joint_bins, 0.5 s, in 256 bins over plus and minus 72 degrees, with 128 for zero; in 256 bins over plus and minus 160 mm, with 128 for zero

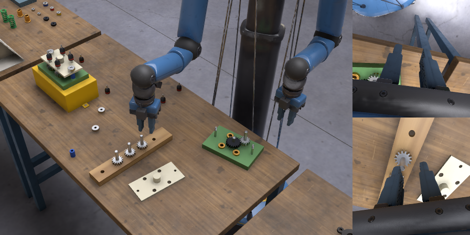R joints 10 7 104 1 -111 -12, 468 -279 120, 0 1 -100, -4 100 1, 28. L joints -15 -28 134 0 -106 -10, 252 170 107, 0 0 -100, 43 90 0, 30. Torso joints 804. Base. Camera 1497 181 1215, -69 -24 -68, -32 95 0

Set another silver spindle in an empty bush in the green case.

132 130 123 128 131 124 77 128 128 128 128 128 128 82 128 128 128 128
